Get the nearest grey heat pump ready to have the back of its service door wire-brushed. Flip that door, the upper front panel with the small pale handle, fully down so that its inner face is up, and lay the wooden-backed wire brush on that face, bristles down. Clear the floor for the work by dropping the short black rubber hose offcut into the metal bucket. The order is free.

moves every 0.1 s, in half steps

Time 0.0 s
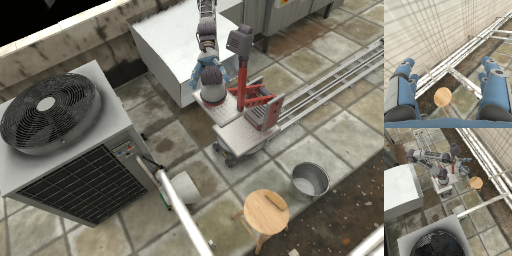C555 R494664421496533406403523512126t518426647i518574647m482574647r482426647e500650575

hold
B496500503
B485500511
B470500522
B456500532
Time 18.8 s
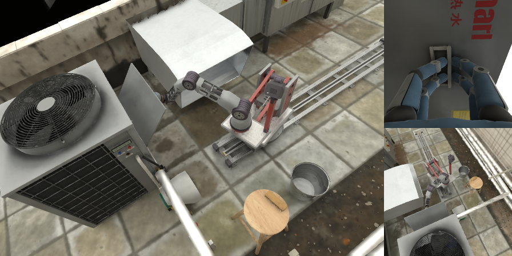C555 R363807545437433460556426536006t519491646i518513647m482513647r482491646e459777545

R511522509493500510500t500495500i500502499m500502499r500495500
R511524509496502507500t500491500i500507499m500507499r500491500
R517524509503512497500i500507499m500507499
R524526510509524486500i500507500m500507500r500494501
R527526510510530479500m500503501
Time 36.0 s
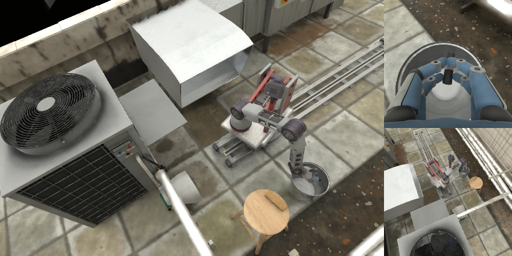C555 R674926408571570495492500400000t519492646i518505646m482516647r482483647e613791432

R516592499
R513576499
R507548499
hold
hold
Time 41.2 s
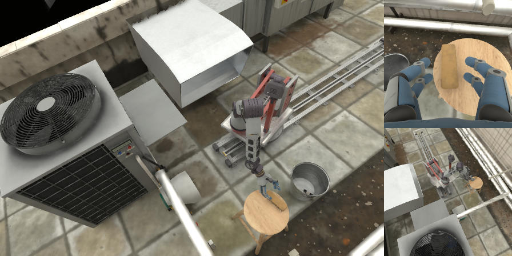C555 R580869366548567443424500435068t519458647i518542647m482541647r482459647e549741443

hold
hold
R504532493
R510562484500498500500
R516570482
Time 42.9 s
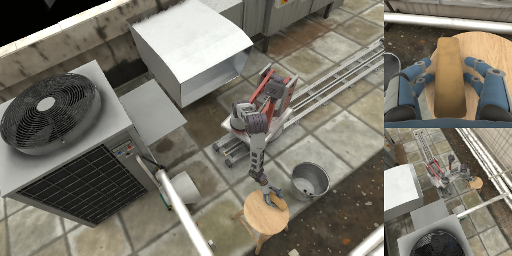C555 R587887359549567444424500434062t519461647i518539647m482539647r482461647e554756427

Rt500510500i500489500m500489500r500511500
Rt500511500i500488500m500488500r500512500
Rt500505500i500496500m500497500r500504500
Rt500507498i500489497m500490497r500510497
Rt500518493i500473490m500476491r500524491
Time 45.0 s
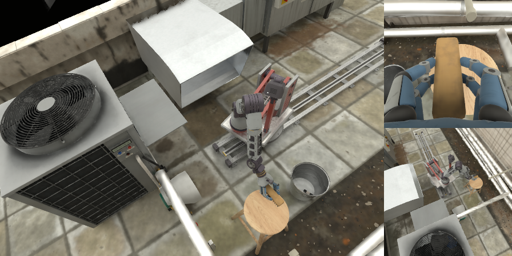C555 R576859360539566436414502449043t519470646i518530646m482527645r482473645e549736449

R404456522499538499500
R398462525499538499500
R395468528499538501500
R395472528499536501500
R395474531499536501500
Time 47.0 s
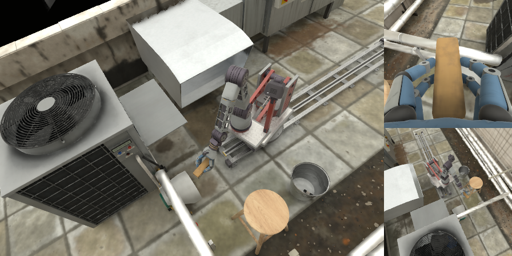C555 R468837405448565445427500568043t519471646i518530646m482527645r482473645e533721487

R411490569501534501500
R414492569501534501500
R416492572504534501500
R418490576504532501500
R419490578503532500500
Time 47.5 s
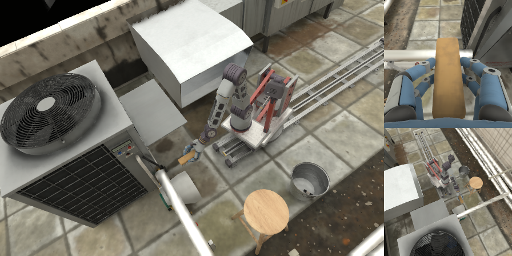C555 R445835425434566464451498587043t519470646i518530646m482527645r482473645e530721491

R421490579503530500500
R422490580504530499500
R423488582504530499500
R426488585503528497500
R428484586503526497500
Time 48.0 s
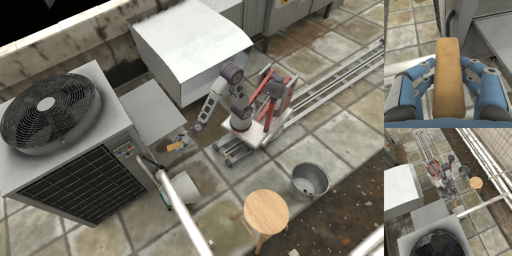C555 R425832447428568484475496597043t519471646i518530646m482527645r482473645e525721494

R429482587501524499500
R432476587501524499500m500466486
R435468587500522500500
R436460586500520500500
R439456586499518501500
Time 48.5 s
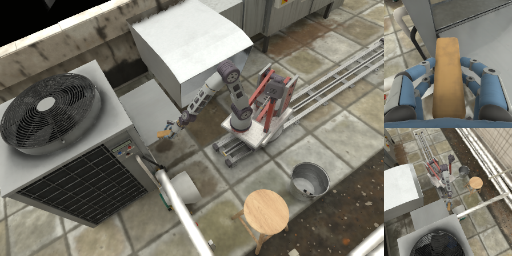C555 R408825471428569499495496600043t519471646i518530646m482527645r482473645e522722498

R443452588499516501500
R446450588500514503500
R447450589500514506500
R450452592500514506500
R453454595500514503500
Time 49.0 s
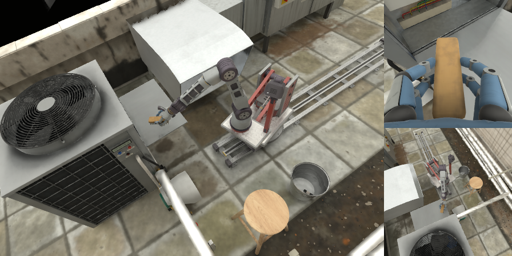C555 R394814495427568508509497600043t519471646i518530646m482527645r482473645e520722503

R452458596501512501500
R452466599500512500500
R454476602500514500500
R454496602500516500500
R453522595500516500500
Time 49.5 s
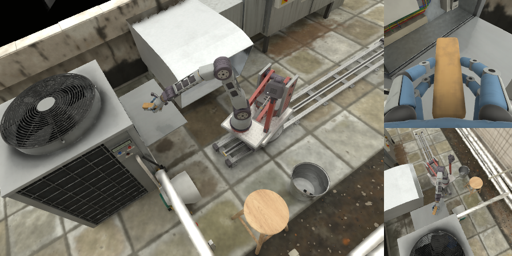C555 R382807521429568516521498598043t519471646i518530646m482527645r482473645e513724509

R456554575501514499500
R463576551501510499500
R473582527
R482576510
R489564500500500500500i500460482r500534486
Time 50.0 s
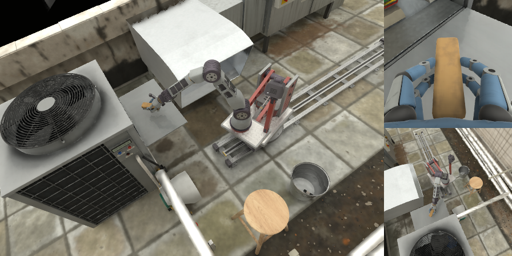C555 R373825533430568522528497596043t519471646i518530646m482527645r482473645e497731512

R493554499499500499500
R496542499
R497538500
R500530500
R500524500
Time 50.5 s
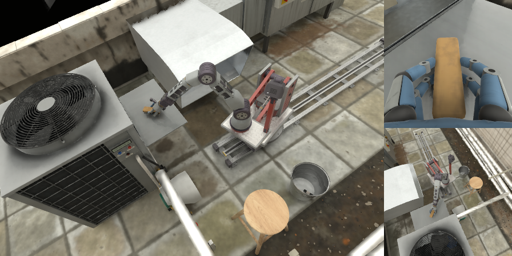C555 R372835533431569522528498596043t519470646i518530646m482527645r482473645e490734513

R500512500
hold
hold
hold
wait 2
R501498501
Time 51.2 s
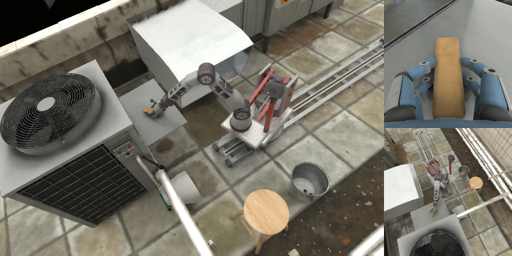C555 R372838533430569522528498596043t519470646i518530646m482527645r482473645e490735513

hold
hold
hold
R500502500
R500504500
R500504500
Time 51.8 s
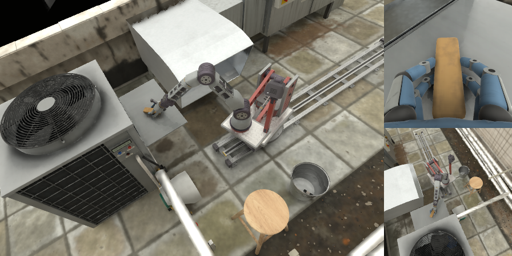C555 R372838533430568522528498596043t519470646i518530646m482527645r482473645e490735513

hold
hold
R500502500t500521493i500469488m500474491r500526491
Rt500507498i500489497m500491498r500509498
Rt500499500i500500501m500500501r500500501
Ri500501500m500501500r500499500
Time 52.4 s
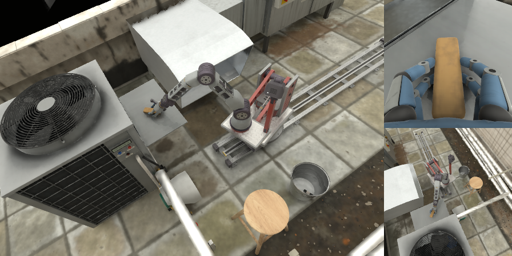C555 R372838533430568522528498596047t519468646i518531646m482528646r482471646e489735513

hold
Rt500500499i500501500m500501500
Rt500498500i500502500m500503500r500498500
Rt500494500i500507500m500509500r500492500
Rt500493501i500506500m500511501r500490501
Rt500496500m500512501r500493500
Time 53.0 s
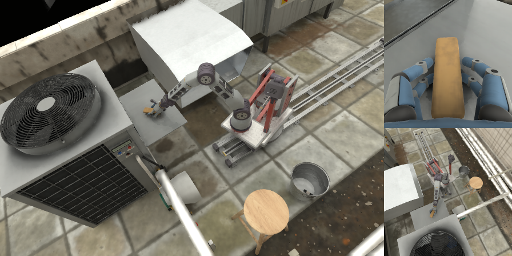C555 R372838533430568522528498596058t519463646i518536646m482533645r482465646e489735513

Rt500499500m500511501r500497500
Rm500509501
Rm500508501
Rm500506502r500500501
hold
Rm500504501
hold
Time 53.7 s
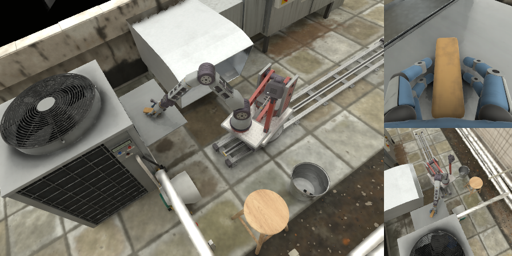C555 R372838533430568522528497596060t519462646i518538646m482540647r482462647e490735513

R500498500t500498501i500503501m500506501r500498500
R511474497t500494501i500506501m500510501r500494500
R524442493t500491500i500509500m500513499r500491499
R538414487t500490500i500511500r500489500
R547406485501500501500t500489500i500512500m500507499r500488500
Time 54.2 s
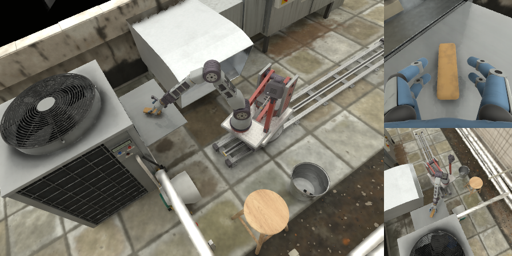C555 R378825532431569522528498596080t519452647i518548647m482553646r482452647e498730512

R554400483t500489500i500512500m500506500r500488500
R554402483t500489500i500512500m500508500r500488500
R552412485t500489500i500512500m500510500r500488500
R544426487t500489500i500512500m500511500r500488500
R525456492t500489500i500511500m500511500r500488500
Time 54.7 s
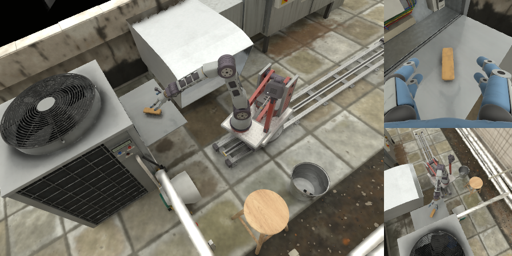C555 R391803528430568522528497596117t519434647i518567647m482566647r482434647e520721509

R508484497t499490500i500509500m500510500r500490500
Rm500506500
R500500500r500498500
Ri500501500
hold
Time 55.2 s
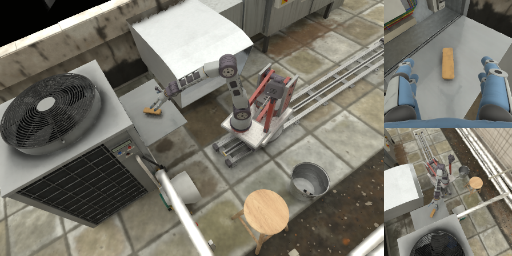C555 R391802527431569522528497596126t518426647i518574647m482574647r482426647e522721509

hold
hold
hold
hold
hold
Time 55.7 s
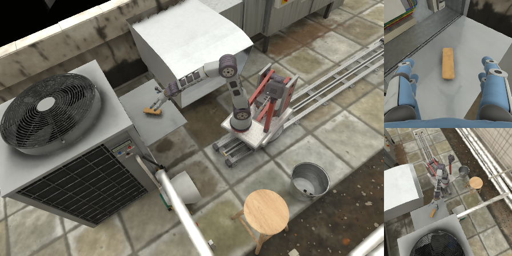C555 R391802527431569522528497596126t518426647i518574647m482574647r482426647e522721509

done
